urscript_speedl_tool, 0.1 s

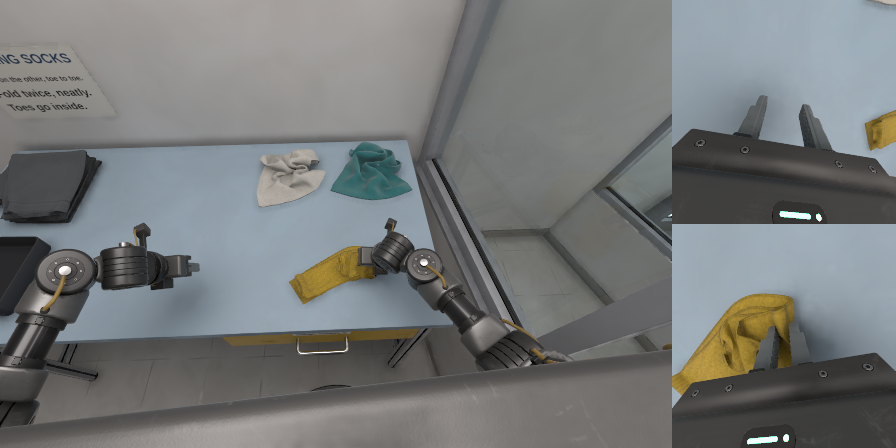R 102 802 412, -13 92 38, 99 13 2, 16. L -379 704 339, 4 90 43, 99 -9 8, 44. Base. Head -6 56. Camera 1624, 0 83 56, 100 0 0

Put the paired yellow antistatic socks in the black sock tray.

speedl(in_tool([0.009, -0.014, 0.003, 0.02, 0.01, 0.00]), a=5) # right
rq_move(233) # right
speedl(in_tool([0.000, 0.000, 0.000, 0.00, 0.00, 0.00]), a=5) # left
rq_move(153) # left
set_base([0.000, 0.000, 0.00])
set_head([0.00, 0.00])
